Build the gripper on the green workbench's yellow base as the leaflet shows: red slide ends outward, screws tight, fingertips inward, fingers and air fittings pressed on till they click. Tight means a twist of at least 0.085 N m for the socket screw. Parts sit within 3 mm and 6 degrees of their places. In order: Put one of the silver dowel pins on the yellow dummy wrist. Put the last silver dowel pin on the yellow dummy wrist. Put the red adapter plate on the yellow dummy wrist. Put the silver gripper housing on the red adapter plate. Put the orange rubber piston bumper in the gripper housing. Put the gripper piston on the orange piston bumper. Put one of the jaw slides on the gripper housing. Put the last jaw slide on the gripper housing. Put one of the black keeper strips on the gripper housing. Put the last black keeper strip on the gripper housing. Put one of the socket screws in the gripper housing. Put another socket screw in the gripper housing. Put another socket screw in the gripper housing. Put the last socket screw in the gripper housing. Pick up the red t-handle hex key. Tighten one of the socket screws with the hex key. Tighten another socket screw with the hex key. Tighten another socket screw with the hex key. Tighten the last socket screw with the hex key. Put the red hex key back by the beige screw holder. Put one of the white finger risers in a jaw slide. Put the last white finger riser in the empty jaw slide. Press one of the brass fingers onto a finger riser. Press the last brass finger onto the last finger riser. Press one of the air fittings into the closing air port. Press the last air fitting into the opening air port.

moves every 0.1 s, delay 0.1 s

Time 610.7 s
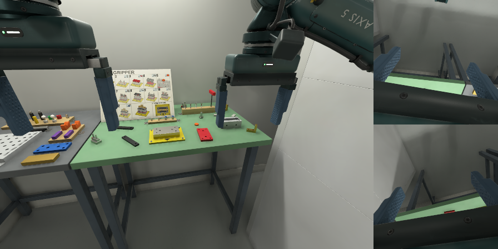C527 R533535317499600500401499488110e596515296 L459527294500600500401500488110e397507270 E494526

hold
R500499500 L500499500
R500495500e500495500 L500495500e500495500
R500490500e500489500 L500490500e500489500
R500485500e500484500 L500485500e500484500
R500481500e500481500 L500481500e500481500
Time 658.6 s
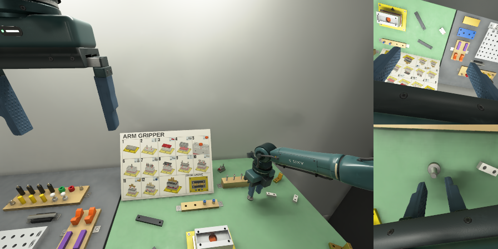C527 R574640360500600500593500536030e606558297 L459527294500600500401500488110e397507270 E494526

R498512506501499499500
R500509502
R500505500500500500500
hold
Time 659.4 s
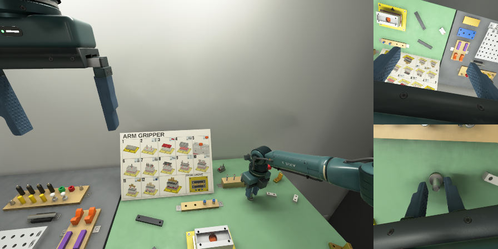C527 R573645362500600500593500537023e602561299 L459527294500600500401500488110e397507270 E494526

hold
hold
hold
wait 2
R494484494500495500500
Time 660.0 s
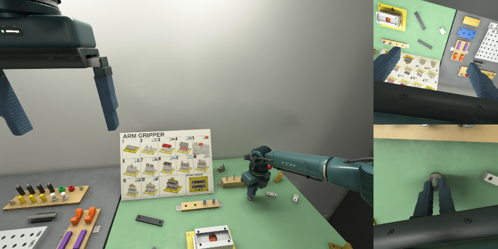C527 R573645362500600500593500537011e602561299 L459527294500600500401500488110e397507270 E494526

R487468488500490500500
R479458481500484500500
R474458475500480500500
R470460471500478500500
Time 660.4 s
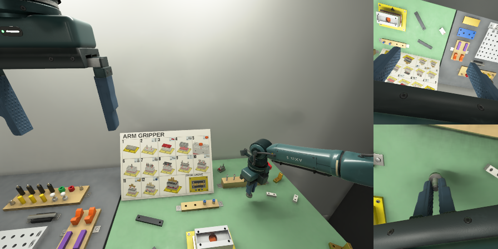C527 R567632356500600501585499552011e606556297 L459527294500600500401500488110e397507270 E494526

R467465468499478500500
R463474465499478500500
R460483463499477500500
R458492461499477500500e492494508
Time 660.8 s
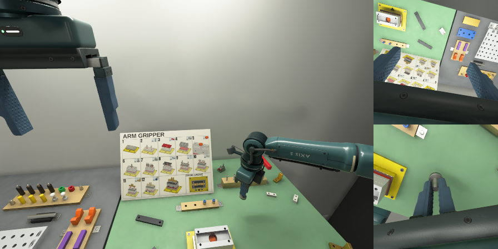C527 R553619342500600501565499576011e609549295 L459527294500600500401500488110e397507270 E494526

R458497460499478500500e488495510
R457500459499478500500
R458500460499478500500
R461500462499479500500
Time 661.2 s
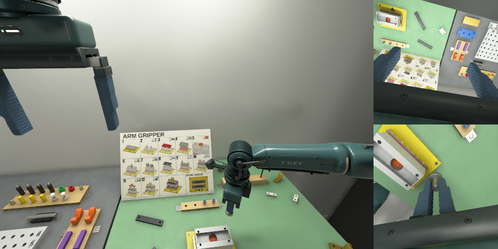C527 R535618325501600501537499593011e604548299 L459527294500600500401500488110e397507270 E494526

R466501466500482500500
R476507477500488500500
R487512488
R495510495499499501500
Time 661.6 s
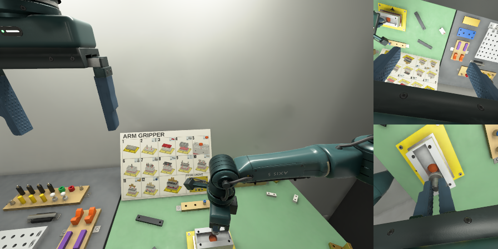C527 R523620314501600501515499599011e595549305 L459527294500600500401500488110e397507270 E494526

hold
hold
hold
R500503501
R500507502500500501500
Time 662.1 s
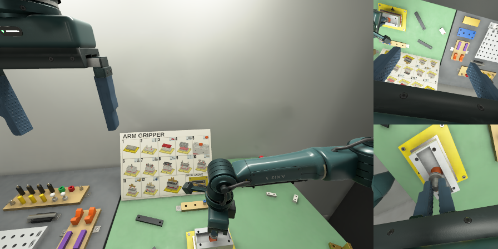C527 R522621313500600500515500599011e594551305 L459527294500600500401500488110e397507270 E494526

R500507502
R500505501
R500505500
R500506500
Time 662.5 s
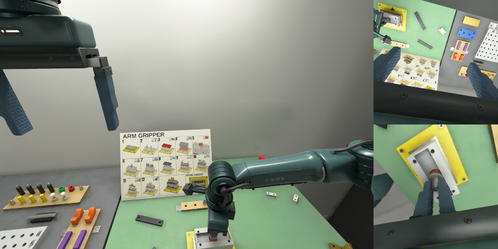C527 R522624313500600500515500599011e594552305 L459527294500600500401500488110e397507270 E494526

R500506500
R500507500
R500508500
R500508500
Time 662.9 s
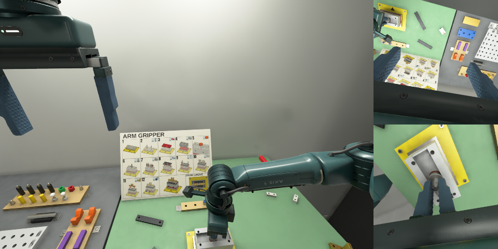C527 R522626313500600500515500599011e594553305 L459527294500600500401500488110e397507270 E494526

R500508500
R500507500
R500504500
hold
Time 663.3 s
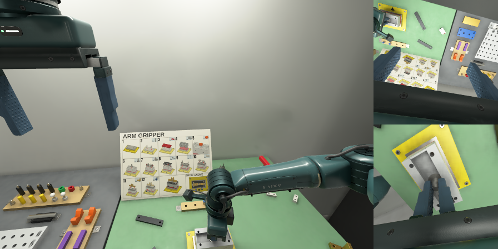C527 R522630313500600500515500599011e593555305 L459527294500600500401500488110e397507270 E494526

R500501500
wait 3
R500500500500500500514
R500500500500500500508
hold
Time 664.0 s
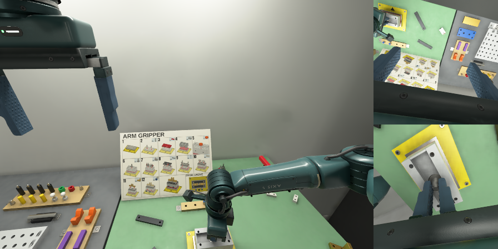C527 R522630313500600500515500599016e593555305 L459527294500600500401500488110e397507270 E494526

hold
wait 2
R500489500e502492500
R500478500e503485500
R500473501
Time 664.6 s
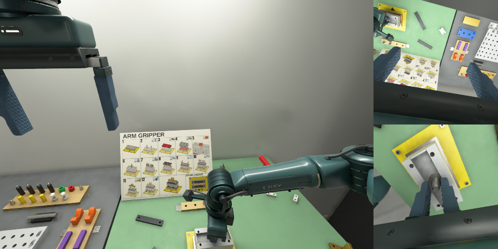C527 R522629313500600500515500599019e594554305 L459527294500600500401500488110e397507270 E494526

R500476500
R500485500
R500494500
hold
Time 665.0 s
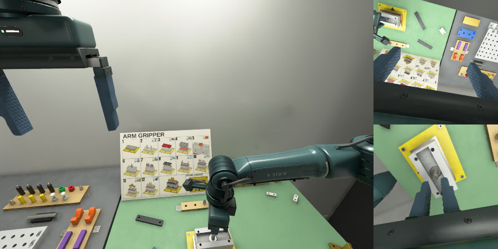C527 R522619313500600501515499599019e595549305 L459527294500600500401500488110e397507270 E494526

hold
hold
B503495506
B509488517
B517480528
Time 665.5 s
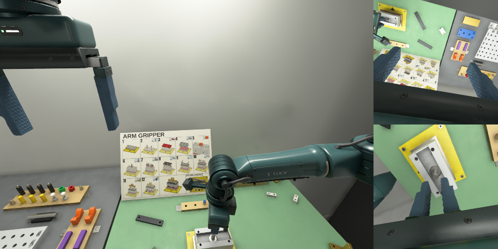C527 R522619314500600501515499599019e595549305 L459527294500600500401500488110e397507270 E494526

B523474537
B526470542
B526470544
B525472541
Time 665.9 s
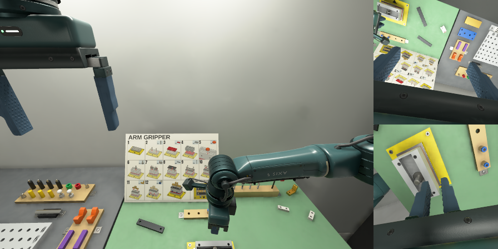C527 R522619313500600500515500599019e595549305 L459527294500600500401500488110e397507270 E494526

B521476535
B515482525
B507491513
hold
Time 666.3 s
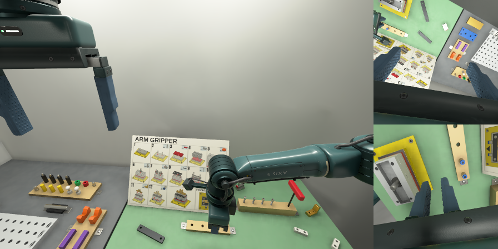C527 R522619313500600500515500599019e594549306 L459527294500600500401500488110e397507269 E494526

hold
hold
hold
hold
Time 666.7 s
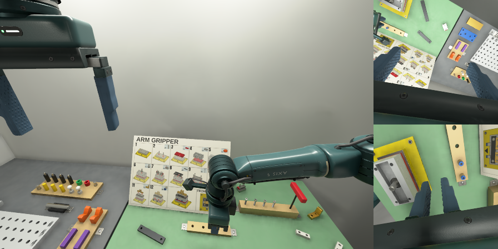C527 R522619313500600500515500599019e595549305 L459527294500600500401500488110e397507270 E494526

hold
R502500502
R513500516
R526500531500500500503
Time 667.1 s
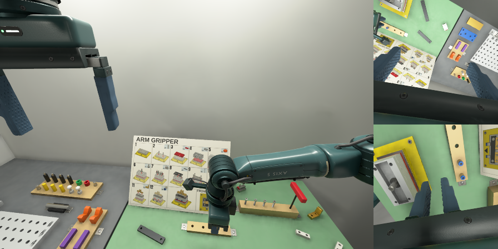C527 R522619314500600501515500599019e595549305 L459527294500600500401500488110e397507270 E494526

R541500536
R549500530500502500505
R551500517500513500500
R547500506500526500500
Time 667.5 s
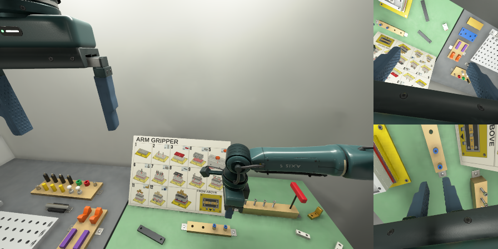C527 R537619326499600500516500599024e605549298 L459527294500600500401500488110e397507270 E494526

R541500498500536500500
R538500495500542499500e523498475
R536500498500545499500e521496476
R535500503500545499503
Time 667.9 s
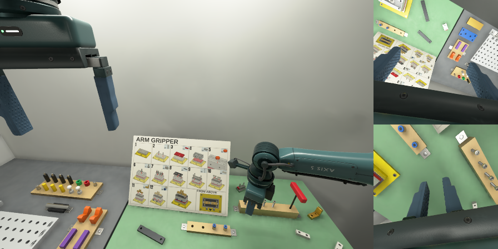C527 R555619327499600500559500581024e617549287 L459527294500600500401500488110e397507270 E494526

R528500514500545500500
R521500525500545500504
R510500533500545500500
R501500535500545499500
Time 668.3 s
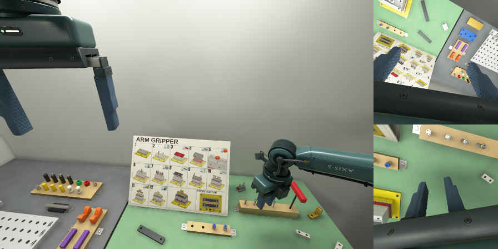C527 R568619333499600501596501527028e621549282 L459527294500600500401500488110e397507270 E494526

R495500537500545499500e480498525
R493500537500545500500
R493500537501545500503
R493501535501544499500
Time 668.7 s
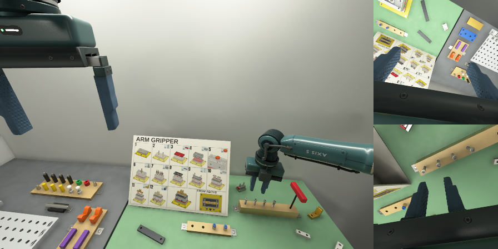C527 R567618348500600500593500462028e613548291 L459527294500600500401500488110e397507270 E494526

R493503535501545499500
R494508535500543500500
R495520536500533500500
R496531534501522500500
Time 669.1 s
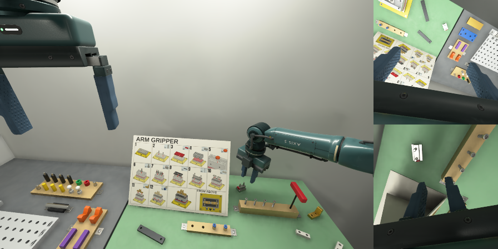C527 R564620363500600500551500414031e602551300 L459527294500600500401500488110e397507270 E494526

R499537524501510500503
R501536513501503500500
R502524505
hold
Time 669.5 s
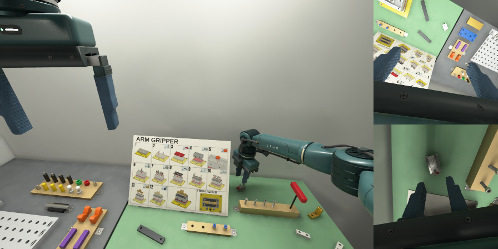C527 R563632373500600500533500406034e590559306 L459527294500600500401500488110e397507270 E494526

hold
hold
R500500500
hold
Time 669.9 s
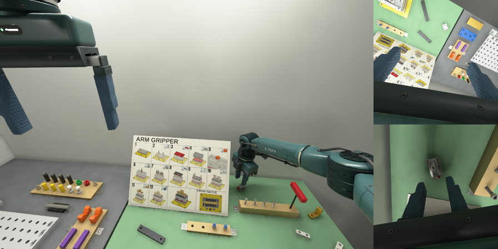C527 R564636374500600501533501406034e589560306 L459527294500600500401500488110e397507270 E494526

hold
R505508501500498500500
R510517503500497500500
R509522502
R504520501
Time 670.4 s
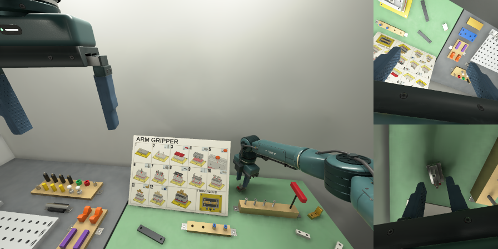C527 R566639374500600501535501406034e589562306 L459527294500600500401500488110e397507270 E494526

R501516500
R500511500
R500506500
hold
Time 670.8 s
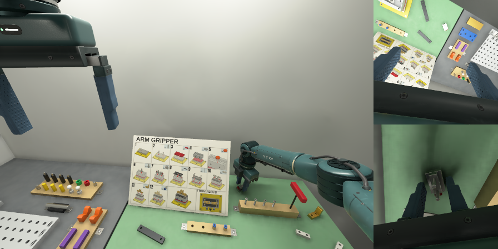C527 R567647374500600501536501407034e586566307 L459527294500600500401500488110e397507270 E494526

hold
R500500500500500500466
hold
hold
hold
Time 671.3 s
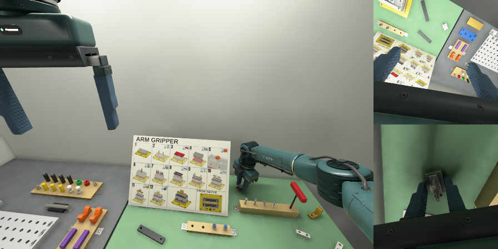C527 R567647374500600501536501407025e586566307 L459527294500600500401500488110e397507270 E494526

hold
hold
hold
hold
R500486500
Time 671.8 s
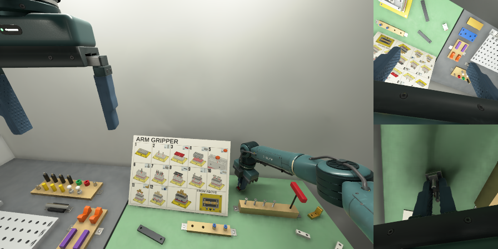C527 R567647374500600501536501407012e586566307 L459527294500600500401500488110e397507270 E494526

R500472500
R500459501
R500456500
R500459500
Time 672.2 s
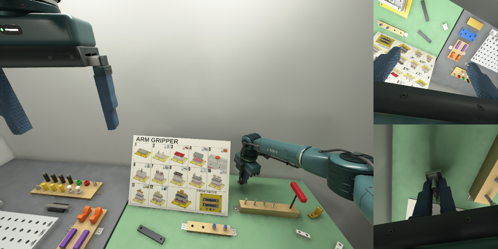C527 R567635374500600501536501407012e590561306 L459527294500600500401500488110e397507270 E494526

R500467500
R499481500
R500493500
R500499500
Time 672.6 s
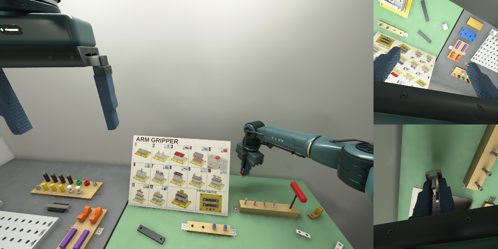C527 R567623374500600501536501407012e593554306 L459527294500600500401500488110e397507270 E494526

hold
B499501499
B497504489
B494510472
B490516454
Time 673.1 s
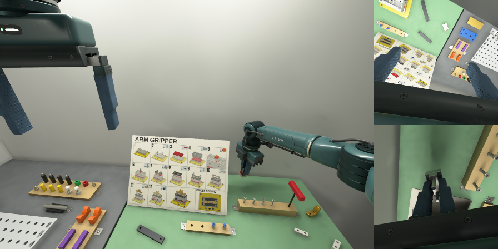C527 R567623374500600500536501407012e593554305 L459527294500600500401500488110e397507270 E494526

B488520444
B487520444
B489516452
B493511468
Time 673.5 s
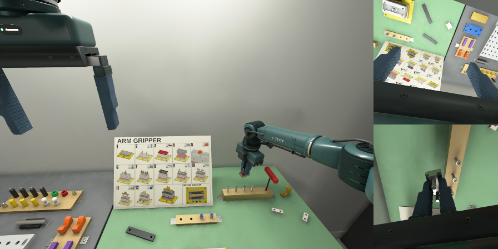C527 R567623374500600501536501407012e593554306 L459527294500600500401500488110e397507270 E494526

hold
hold
hold
hold
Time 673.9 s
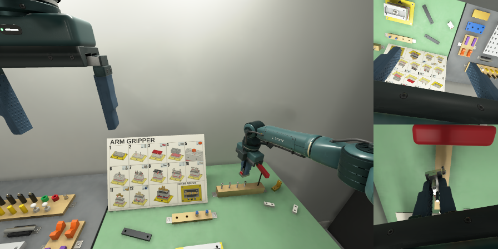C527 R567623374500600501536501407012e593554305 L459527294500600500401500488110e397507270 E494526

hold
hold
hold
R491497486500485500500
R482494472500469500500
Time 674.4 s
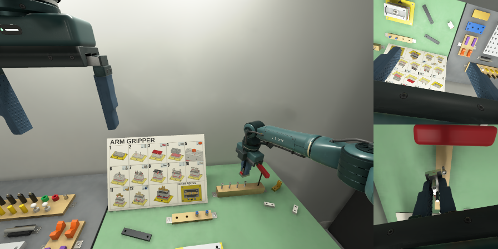C527 R567623374500600501536501407012e593554306 L459527294500600500401500488110e397507270 E494526

R477493464500460500500
R477493463499458500500
R476494462499456500500
R476495461499456501500
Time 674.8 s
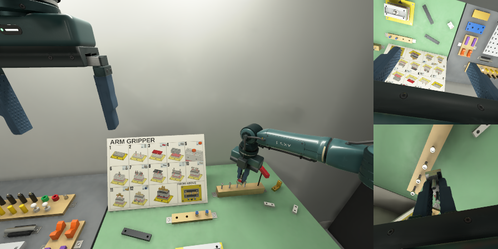C527 R558621361500600501577501437012e601552301 L459527294500600500401500488110e397507270 E494526

R476496461499456501500
R475497462500456500500
R475498462500456500500e503495498
R476499462499456500500
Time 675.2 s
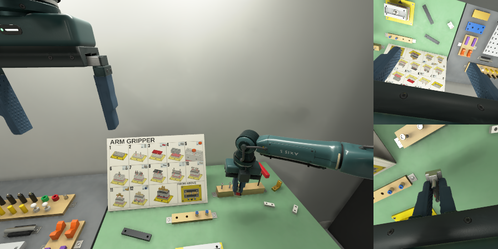C527 R548620345500600501600500496012e605551298 L459527294500600500401500488110e397507270 E494526

R476499462499456500500
R476500461499456500500
R476500462500457500500
R476500462500457500500
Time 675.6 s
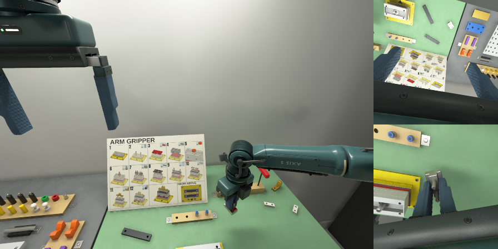C527 R538619329500600500582500557012e604550299 L459527294500600500401500488110e397507270 E494526

R475500462499456500500e488497509
R476499462499457500500
R476499463499457501500
R477501464500459501500
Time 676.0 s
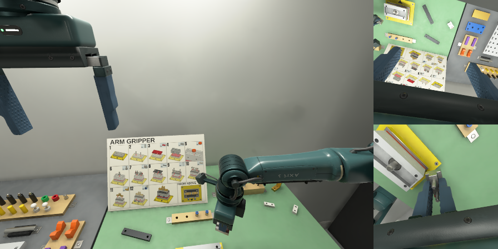C527 R528620313500600500532500595012e600550302 L459527294500600500401500488110e397507270 E494526

R483507474500472500500
R490511485500486500500
R496509493499495500500
hold
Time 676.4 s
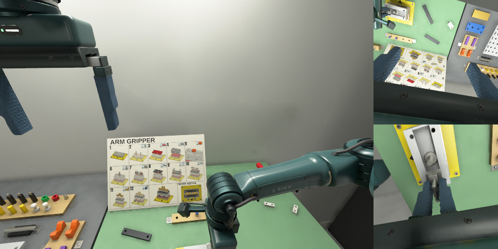C527 R520622302500600500490500600012e593552306 L459527294500600500401500488110e397507270 E494526

hold
hold
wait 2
R500499501
hold
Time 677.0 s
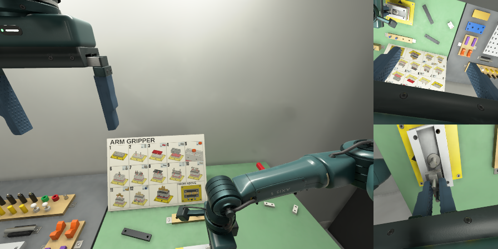C527 R520623301500600500489500599012e593552306 L459527294500600500401500488110e397507270 E494526

hold
hold
R500503501495500500500
R500507502491500500500
R499508502490500499500
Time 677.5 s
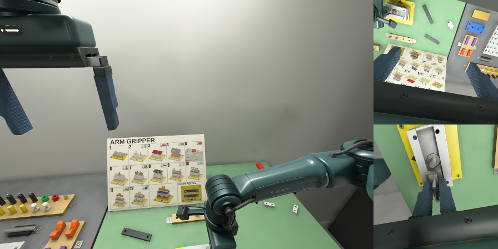C527 R520623301500600499489501599012e593553306 L459527294500600500401500488110e397507270 E494526

R499506501493500499500
R500504500
R500504500
R500503501
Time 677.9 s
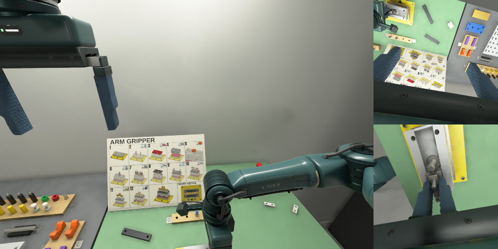C527 R520626302501599487489513599012e592555306 L459527294500600500401500488110e397507270 E494526

R500501502
R500501501504500501500
R500502501508500501500
R500504500510500501500e500498500
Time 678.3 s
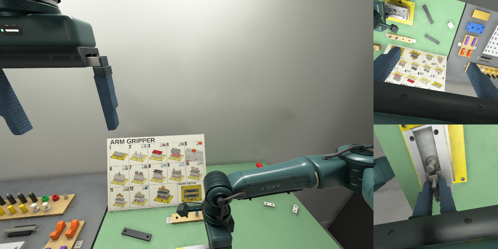C527 R520627302501599487489513599012e592555306 L459527294500600500401500488110e397507270 E494526

R500504500509500501500e498496501
R500505500e499500500
R500505500502500500500
hold
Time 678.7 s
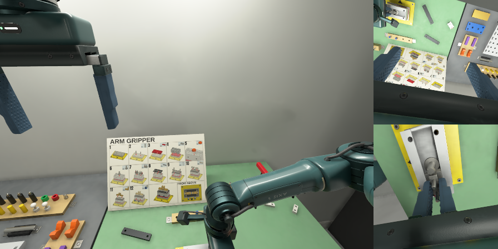C527 R520629302499600500489500599012e592554306 L459527294500600500401500488110e397507270 E494526

hold
R500501500
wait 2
R500500500
R500500501500500500515
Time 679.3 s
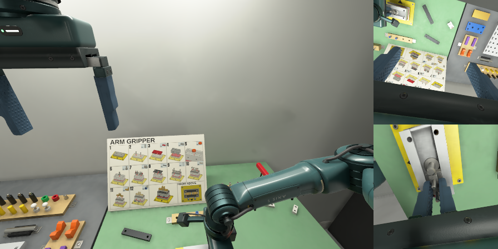C527 R520630302500600501489499599012e592555306 L459527294500600500401500488110e397507270 E494526

R500500501500500500508
hold
hold
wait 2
E500509
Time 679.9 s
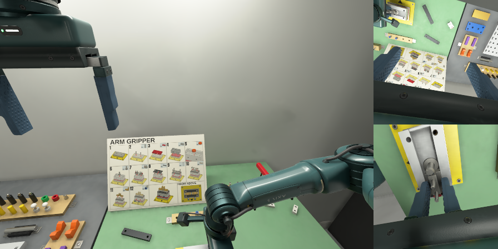C527 R520630302500600501489499599020e592555306 L459527294500600500401500488110e397507270 E494526

E500533
E500565
E500591
E500598
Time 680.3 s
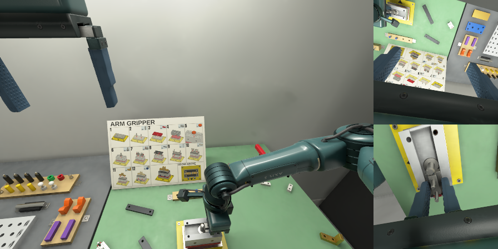C533 R520627302500600501489499599020e592553307 L458524295500600500401500488110e397504270 E494532

E500583
hold
hold
hold
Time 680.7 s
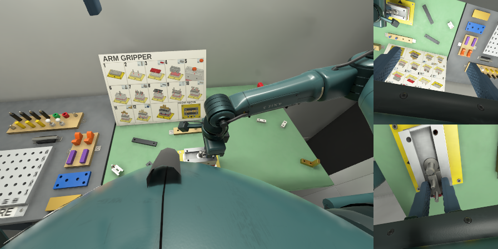C555 R520619306500600501488499599020e591544311 L458516298500600500401500487110e397496273 E494554

hold
hold
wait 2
R500492500 L479500501500496500495e486500484
R500481501 L458502502500492500486e473500468
